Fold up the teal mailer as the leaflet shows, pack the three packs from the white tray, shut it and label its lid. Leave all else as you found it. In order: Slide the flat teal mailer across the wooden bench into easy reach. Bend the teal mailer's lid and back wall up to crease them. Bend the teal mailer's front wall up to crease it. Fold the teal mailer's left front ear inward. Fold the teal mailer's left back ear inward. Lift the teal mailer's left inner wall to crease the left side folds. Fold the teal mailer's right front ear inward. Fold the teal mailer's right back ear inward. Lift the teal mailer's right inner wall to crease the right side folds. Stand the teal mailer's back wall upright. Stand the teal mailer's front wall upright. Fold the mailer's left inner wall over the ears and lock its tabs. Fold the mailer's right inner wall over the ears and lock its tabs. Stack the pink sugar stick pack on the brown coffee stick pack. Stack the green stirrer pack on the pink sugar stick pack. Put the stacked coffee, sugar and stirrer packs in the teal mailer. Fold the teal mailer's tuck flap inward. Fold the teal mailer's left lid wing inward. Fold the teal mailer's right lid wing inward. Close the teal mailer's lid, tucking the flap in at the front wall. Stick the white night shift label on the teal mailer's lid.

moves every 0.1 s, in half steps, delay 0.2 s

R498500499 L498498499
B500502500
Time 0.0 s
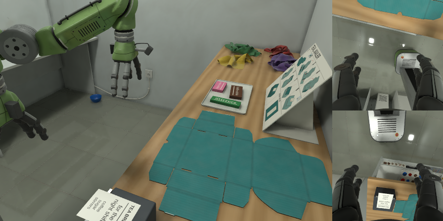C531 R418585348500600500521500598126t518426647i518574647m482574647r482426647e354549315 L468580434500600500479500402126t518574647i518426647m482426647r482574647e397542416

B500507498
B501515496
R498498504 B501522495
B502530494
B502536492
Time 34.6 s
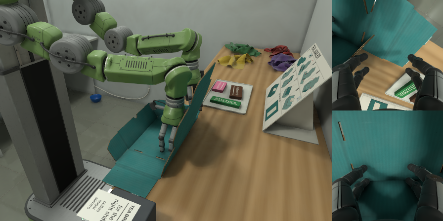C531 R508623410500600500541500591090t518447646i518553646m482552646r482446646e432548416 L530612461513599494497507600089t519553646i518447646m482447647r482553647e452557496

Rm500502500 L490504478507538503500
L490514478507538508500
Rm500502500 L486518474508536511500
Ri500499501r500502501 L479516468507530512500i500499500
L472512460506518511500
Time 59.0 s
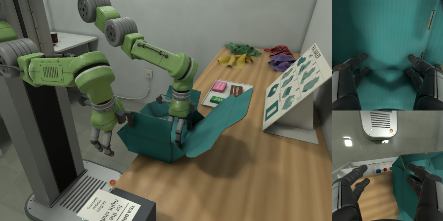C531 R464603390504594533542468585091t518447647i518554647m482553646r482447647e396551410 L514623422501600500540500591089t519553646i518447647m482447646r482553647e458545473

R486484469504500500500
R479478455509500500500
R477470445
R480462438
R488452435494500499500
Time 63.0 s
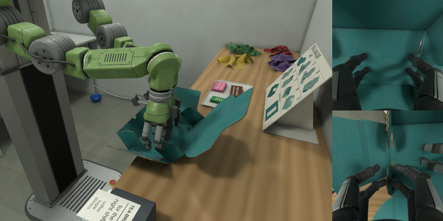C531 R495609389497600494541507591033t518476647i518525646m482508641r482493641e422547411 L502623429500600500540500592090t519553646i518447647m482447647r482554646e447552483

Lr500496501
hold
R495500502
R486504507 Lm500501500r500495501
R477510511
R469516514
R468522516
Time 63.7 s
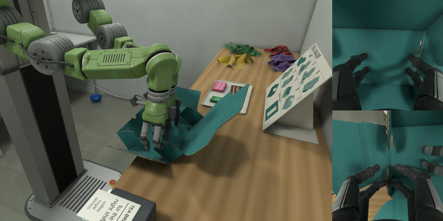C531 R494610390497600494541507591033t518476647i518525646m482508641r482493641e421548411 L502623429500600499540500592090t519553646i518447647m482447647r482554647e447552483

R471526515 Li500502500
R476526513
R481524509
R487516505
Lr500494501
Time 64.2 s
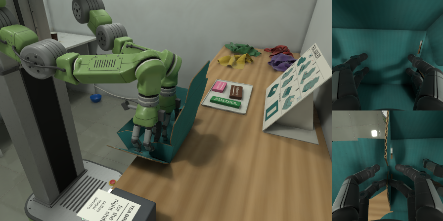C531 R487615394497600494541507591033t518476647i518525646m482507641r482493641e413552413 L502623429500600500540500592090t519553646i518447647m482447647r482554647e447551483

hold
R497502501
hold
L495500502r500494500
L494482499
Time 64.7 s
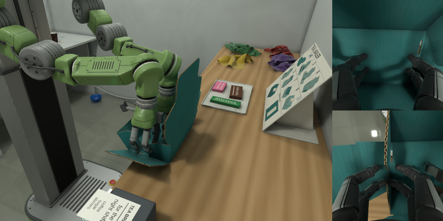C531 R486617394497600494541507591033t518476647i518525646m482507641r482493641e412553414 L502623429501600500540500592090t519553646i518447647m482447647r482554647e447552483

L492458494m500502499
L489434490i500499500m500500499r500502500
L479422492m500499500r500504500
L468414494499502497500
L444428502498502495500r500503500
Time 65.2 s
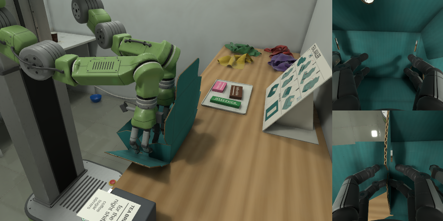C531 R486617394497600494541507591033t518476647i518525646m482507641r482493641e412553414 L501613428501600500540500592089t519553646i518448647m482448646r482549647e446550483

L417460517497500492500
L398486525496500489500
L392496527494500489500e423526570
L394504528494500489500e430524573
L401512527494500489500e439518573
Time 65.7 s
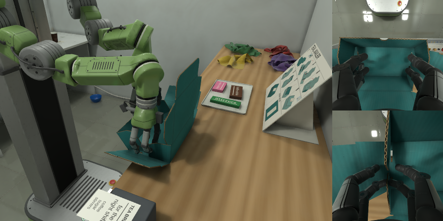C531 R485617394497600494541507591033t518476647i518525646m482507641r482493641e412553414 L482601430508600497541500591089t519553646i518447647m482447647r482553647e433549492

L424530520495500491500e457514559
L457554511
L485564504500500500500
L497558501500500500500
L505538498
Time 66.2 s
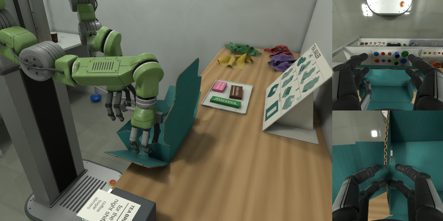C531 R485617394497600494541507591033t518476647i518525646m482507641r482493641e412553414 L464609435516598493541500591089t519553646i518447647m482447647r482553647e419554508

L517514492
L526496488501500503500
L528488487503500508500
L526488488504500511500
L522490490505500509500
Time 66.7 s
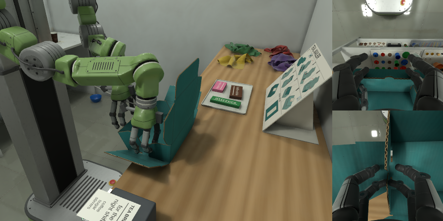C531 R485617394497600494541507591033t518476647i518525646m482507641r482493641e412553414 L468615433515599493541500591089t519553646i518447647m482447647r482553647e421556506

L519494493
L516496494
L511498496
hold
hold
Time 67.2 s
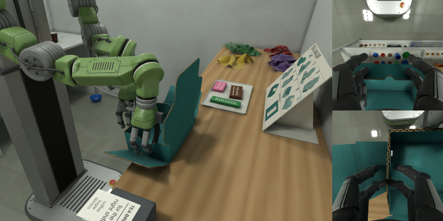C531 R486617394497600494541507591033t518476647i518525646m482507641r482493641e412553414 L473613431510599496541500591089t519553646i518447647m482447647r482553647e425555499

Lm500501500
hold
hold
hold
L499498502
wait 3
Rt500508501i500496501
Rt500513497i500491498
Rt500514497
Rt500514495i500491497
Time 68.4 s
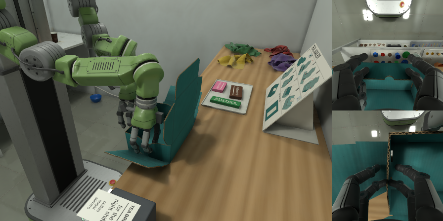C531 R486617394497600494541507591023t518482647i518522647m482507641r482493641e412553414 L473613431510599496541500591089t519553646i518447647m482447647r482553647e426555498

Rt500512496i500491497
Rt500511496i500491497
Rt500511496i500491497
hold
Rt500511495
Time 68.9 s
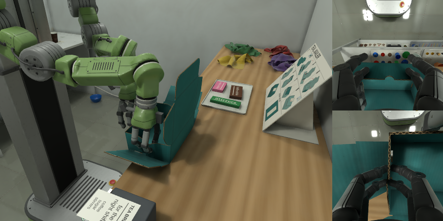C531 R486617394497600494541507591000t518497642i518513644m482507641r482493641e412553414 L473613431510599496541500591089t519553646i518447647m482447647r482553647e426555498

Rt500512495
hold
Ri500491497
Rt500509494
R499502502i500489496
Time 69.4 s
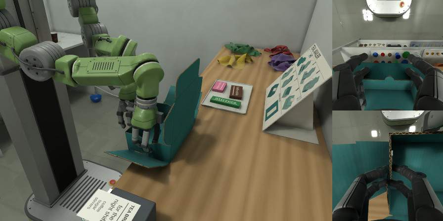C531 R486617394497600494541507591000t518501643i518515645m482507641r482493641e412553414 L473613431510599496541500591089t519553646i518447647m482447647r482553647e426555498

R504508511
R509514518 L498500504
R511520523 L501498516502500505500
R511522523 L505496531504500511500
R509526518 L508494548507500514500
R507528514 L512494565508500517500
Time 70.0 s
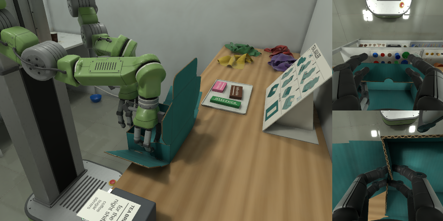C531 R487619397497600493541507591000t518501642i518515645m482507640r482492641e414553414 L473613433507600497541500591089t519553646i518447647m482447647r482553647e426554499

R503534512 L520494580504500520500
R500532509i500493498 L528496591499498522500
R499530506m500494498 L537498595493498519500
R499526506499500497500 L542500595489498515500
R497520505494500489500r500506497 L539500587488498512500
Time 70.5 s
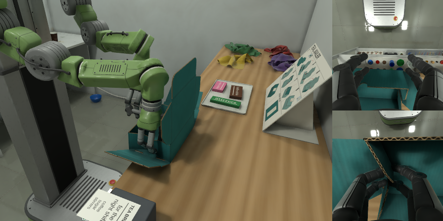C531 R489623399497600494541507591000t518501642i518516644m482506640r482492641e415554415 L478611453491600498540505592089t519553646i518447647m482447647r482553647e426552505

R496516505490500478500e475514506 L534500578490498511500e508506511
R494514504487500472500 L529500565491500509500
R494512504487500472500 L525500549492500507500
R494514504491502481500e451532510 L513500528e508496502
R496514503e478520505 Le502498501
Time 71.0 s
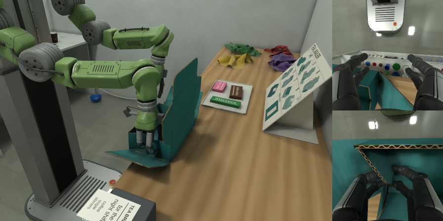C531 R489623400513598487541506591000t518501642i518516643m482506640r482490641e404557417 L487611473481597487538520590089t519553646i518447647m482447647r482553647e427553508

Rr500507497e492512503 L500500500e498498499
R497516501496500498500i500496500e495504502 Le501500498
hold
hold
hold
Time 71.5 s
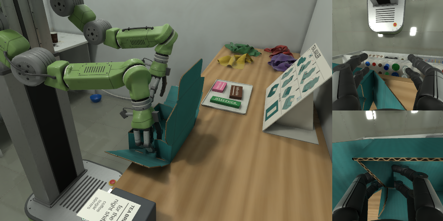C531 R489623400518597485542506591000t518501642i518516642m482506640r482490641e402559418 L488611475480597486537521590089t519553646i518447647m482447647r482553647e428553508

hold
L501500498
hold
L501500498
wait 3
L511504518496500503500
L522508537491500505500
L534510555484498506500
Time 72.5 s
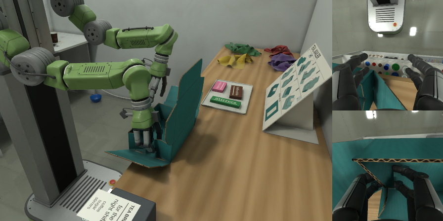C531 R489623400518597485542506591000t518501642i518516642m482506640r482490641e402559418 L488611475480597486537521590089t519553646i518447647m482447647r482553647e428553508

L544512567481498507500
L552516577481500507500
L562516575484500506500
L576510545489500504500
L582498505490500502500
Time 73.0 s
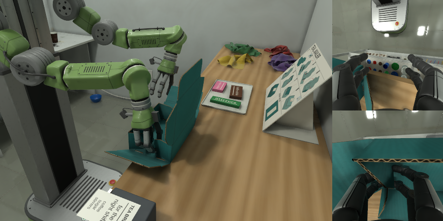C531 R489623400518597485542506591000t518501642i518516642m482506640r482490641e402559418 L497614489474593473535535587089t519553646i518447647m482447647r482553647e437553510

L547478467478498505500
L500460443465494508500
R497514501 L475452440480496506500
L474452448499500502500m500499500
L478458457509502500500
